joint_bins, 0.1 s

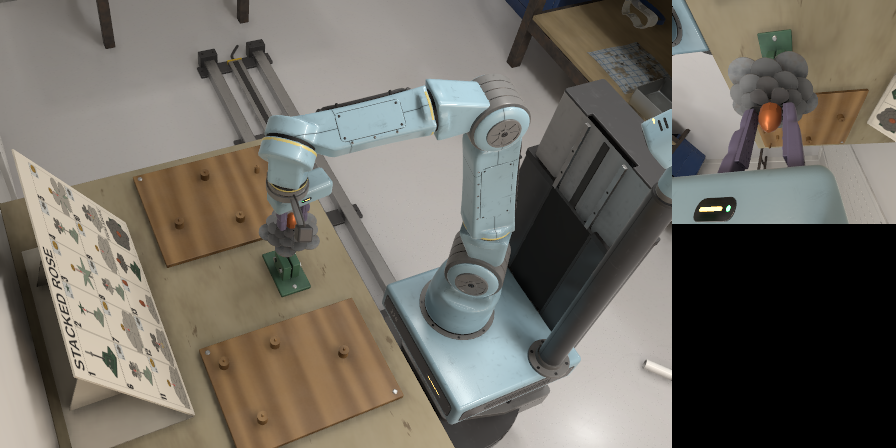R joints 44 7 33 95 -32 96 44, 451 -100 155, -1 1 -100, 99 12 -1, 29. Torso joints 291. Camera 799 595 1166, -34 -52 -79, -90 41 11

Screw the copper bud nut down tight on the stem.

129 127 130 129 127 128 92 104 128
